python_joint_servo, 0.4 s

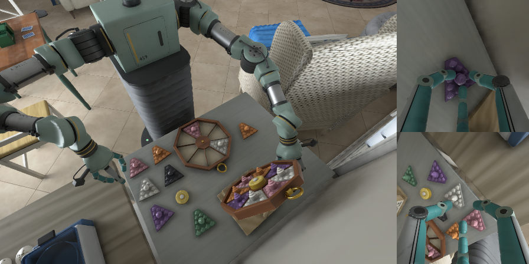R joints 113 74 -123 125 -125 70 21, 452 -352 133, 36 9 -93, -90 -24 -38, 46, tips 0 -31 146, 26 15 146, -27 16 147. L joints 81 18 -105 37 -107 49 13, 781 245 34, 53 -1 -85, 85 -2 53, 30, tips 0 22 147, 21 -12 146, -20 -12 147. Torso joints 359. Base. Camera 792 -199 763, -45 26 -85, 55 83 -3
right.servo_j([1.971, 1.286, -2.155, 2.184, -2.190, 1.219, 0.368])
right.gripper.move(0.046)
right.move_thumb(0.000, -0.031, 0.146)
right.move_index(0.026, 0.015, 0.146)
right.move_middle(-0.027, 0.016, 0.147)
left.servo_j([1.411, 0.320, -1.841, 0.649, -1.871, 0.849, 0.221])
left.gripper.move(0.030)
left.move_thumb(0.000, 0.022, 0.147)
left.move_index(0.021, -0.012, 0.146)
left.move_middle(-0.020, -0.012, 0.147)
torso.move(0.359)
base.move(0.000, 0.000, 0.000)

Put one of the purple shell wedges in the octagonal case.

right.servo_j([1.970, 1.284, -2.155, 2.182, -2.189, 1.219, 0.369])
right.move_index(0.027, 0.015, 0.147)
left.servo_j([1.396, 0.307, -1.833, 0.617, -1.859, 0.844, 0.198])
left.gripper.move(0.017)
left.move_thumb(0.000, 0.014, 0.147)
left.move_index(0.015, -0.008, 0.147)
left.move_middle(-0.015, -0.009, 0.147)
